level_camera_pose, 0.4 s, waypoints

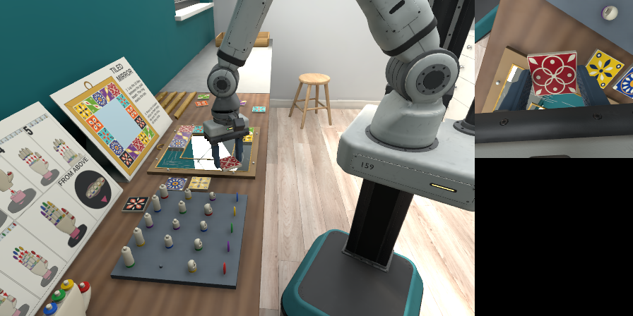R -37 425 672, 0 100 0, -89 0 -46, 55. Base. Camera 502, -1 53 85, 100 3 0
R491606418500600500411500454055 B500500500

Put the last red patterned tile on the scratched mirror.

R500606454500600500400500497047
